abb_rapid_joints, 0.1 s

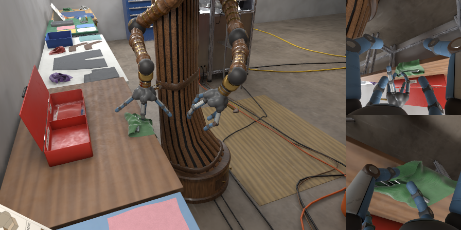R joints 13 -63 44 129 31 -80 17, -80 -511 883, -12 -7 -99, 47 -88 0, 29, tips 0 -25 179, 146 0 157, 0 24 178, -146 0 158. L joints -50 47 -39 46 63 -88 -138, 241 -474 932, -56 -12 -82, 71 -57 -40, 119, tips 0 70 179, 70 0 179, 0 -69 179, -69 0 179. Torso joints 531. Base. Camera 654 -1505 1599, -42 75 -51, 88 47 -3
T_ROB_R: MoveAbsJ [13.2,-62.7,44.4,129.4,31.4,-80.4,16.9], vmax, fine, tool0;
T_ROB_R: g_MoveTo 28.8;
T_ROB_R: Set_thumb [0.0,-24.6,178.8];
T_ROB_R: Set_index [145.7,-0.2,157.5];
T_ROB_R: Set_middle [-0.2,23.8,178.3];
T_ROB_R: Set_ring [-145.9,0.2,157.7];
T_ROB_L: MoveAbsJ [-49.7,47.2,-39.4,46.2,62.5,-87.5,-138.2], vmax, fine, tool0;
T_ROB_L: g_MoveTo 119.4;
T_ROB_L: Set_thumb [0.0,69.6,178.7];
T_ROB_L: Set_index [69.6,0.1,178.5];
T_ROB_L: Set_middle [0.0,-69.4,178.6];
T_ROB_L: Set_ring [-69.2,0.0,178.6];
Set_torso [531.0];
Set_base [0.0,0.0,0.0];

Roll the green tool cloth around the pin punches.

T_ROB_R: MoveAbsJ [13.4,-62.7,44.2,129.3,31.3,-80.2,16.8], vmax, fine, tool0;
T_ROB_R: g_MoveTo 44.3;
T_ROB_R: Set_thumb [0.0,-31.8,178.8];
T_ROB_R: Set_index [146.1,-0.2,157.2];
T_ROB_R: Set_middle [-0.2,31.8,178.4];
T_ROB_R: Set_ring [-146.3,0.2,157.4];
T_ROB_L: g_MoveTo 119.5;
T_ROB_L: Set_thumb [0.0,69.2,178.8];
T_ROB_L: Set_index [69.2,0.1,178.6];
T_ROB_L: Set_middle [0.0,-69.8,178.6];
T_ROB_L: Set_ring [-68.9,0.0,178.6];
Set_base [0.1,-0.1,0.0];
